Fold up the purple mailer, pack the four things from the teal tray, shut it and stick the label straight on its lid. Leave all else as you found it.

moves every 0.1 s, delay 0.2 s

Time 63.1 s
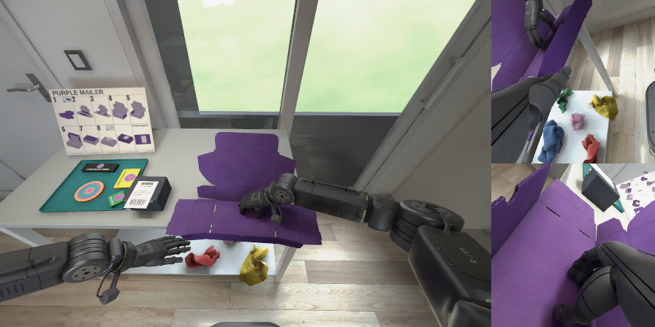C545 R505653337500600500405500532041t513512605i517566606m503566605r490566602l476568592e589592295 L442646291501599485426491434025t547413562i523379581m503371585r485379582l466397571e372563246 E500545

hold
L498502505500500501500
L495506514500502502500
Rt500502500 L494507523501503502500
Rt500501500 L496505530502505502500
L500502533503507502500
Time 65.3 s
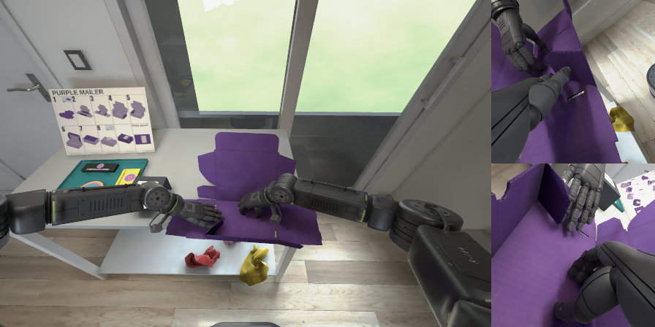C545 R505653337501600500405501532037t513515605i518565605m503565605r490566602l476568592e589592295 L459655327495600497402494482024t547413562i522381583m504370585r485378582l466397571e391572285 E500545

Rt497495500i500502501m500505502 L510501497500505499500e505500505
Rt496494500 Le502501502
hold
L493496501
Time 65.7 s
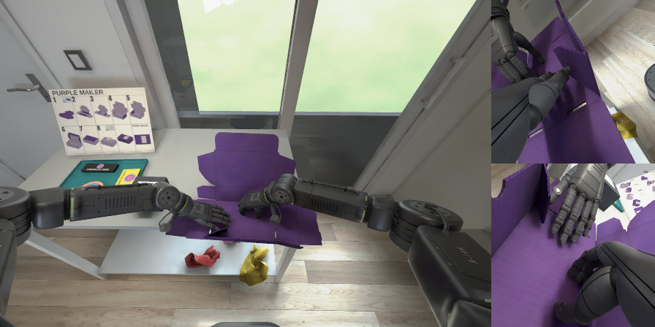C545 R505653337500600500405500532038t513515604i518565605m503565605r490566602l476568592e589592294 L465657327496600498401496490025t546413562i522379581m504370585r485378582l466397571e394574289 E500545

Ri500503501m500506502 L479489504500499502500
L465483507500498503500
Rt497495501 L457481509500498503500
L452483512499497503500
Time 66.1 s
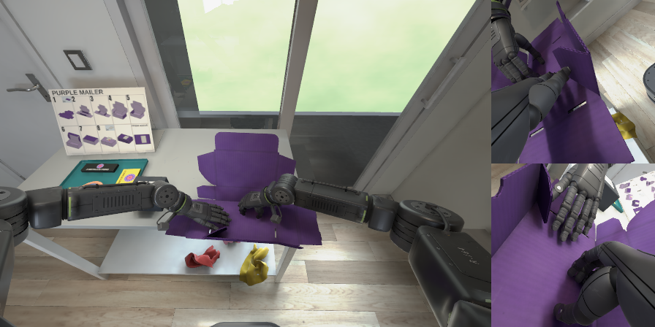C545 R505653337499600500405499532039t512513604i518565605m503565605r490566602l476568592e589592294 L462655327495600497401495491025t546412562i522379581m504370585r485378582l466397571e393573288 E500545

L449485517499496503500e486488485
Rt499496500 L448488523499495504500
L450488530499493505500
Ri500503500 L455489537499492506500
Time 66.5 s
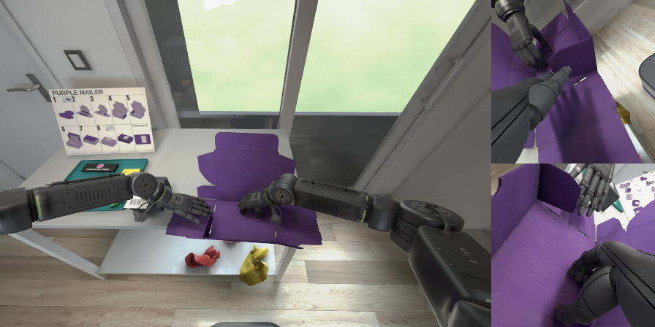C545 R505653337500600500405500532040t511513605i518565606m503565605r490566602l476568592e589592295 L446649331492600497401492487025t546413562i522379581m504370585r485378582l466397571e386569281 E500545

L461490544499491507500
Rt500497500 L473495549498490506500
L489504552497491504500
L508512545497493500500e538513537
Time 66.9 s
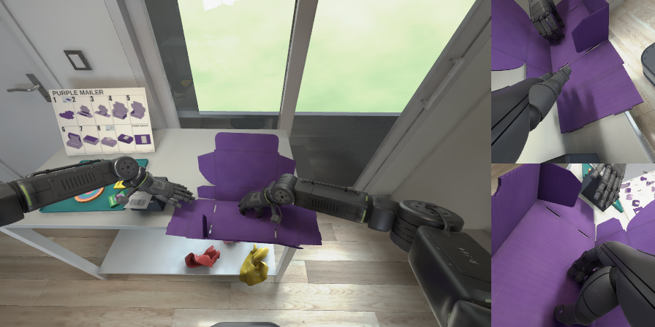C545 R505653337500600500405500532040t511512605i518565605m504565605r490566602l476568592e589592295 L429645343487599494403486478025t546413562i522379581m504370585r485378582l466397571e387567282 E500545

Rt500498500i499503500 L525517530497495497500
L531517510497496495500
Rt501499500 L529514493496498495500
Rm500506502 L520509481495498496500
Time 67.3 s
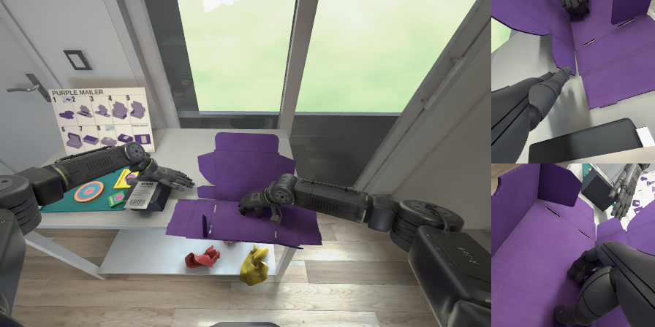C545 R505653337500600500405500532041t512512604i518565605m504565605r490566602l476568592e589592294 L429648358487598489406484470025t546413562i522379581m504370585r485378582l466397571e398571293 E500545

L512503473494498498500i500500501
Rt501499501m499506502 L505500475495498499500
L502499484i501501501
Rt502499501 Li501500500
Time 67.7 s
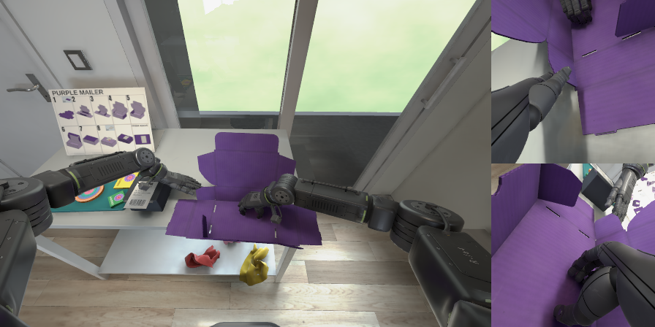C545 R505653337500600500405500532041t512512604i518566605m504565605r490566602l476568592e589592294 L437651353492598483406487468025t546413562i522379581m504370585r485378582l466397571e398573293 E500545

Li502500500
hold
Rt503499500 Li501501501
Ri500502501 Li501502502
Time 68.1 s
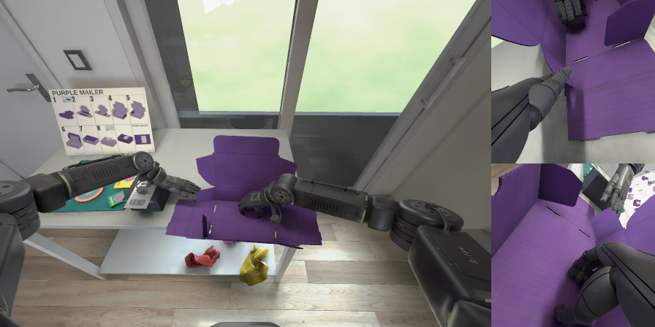C545 R505653337500600500405500532041t511513605i517566605m503566605r490566602l476568592e589592294 L437651349493598480406486467025t546413562i522379581m504370585r485378582l466397571e396573291 E500545

Rm500506502 L501499494499499501500
Rt503500500 L503498483497498502500i501500499
L507497474496495502500e487489490
L512497471496493501500i501498497e486489488
Rt503500501 L517497472497492501500i501499499e489490491
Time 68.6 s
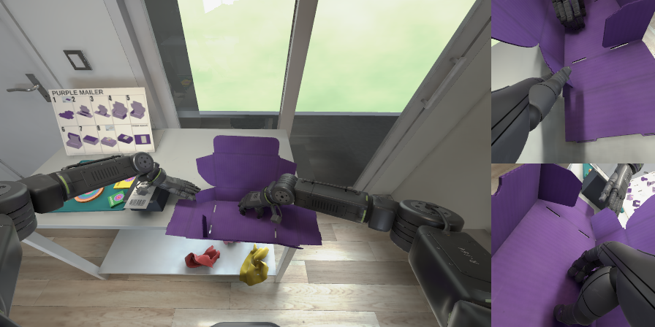C545 R505653337500600500405500532041t512512604i518566605m504566605r490566602l476568592e589592294 L437650347492597479407485467024t546413562i523381583m504370585r485378582l466397571e395572290 E500545

L521498474497491501500i501500500e492492493
L525499477498491501500i501500500e495491496
Rt504500500i499501500m499505502 L527499479498491501500e498493499
L528498480498491500500i502499499e501492503
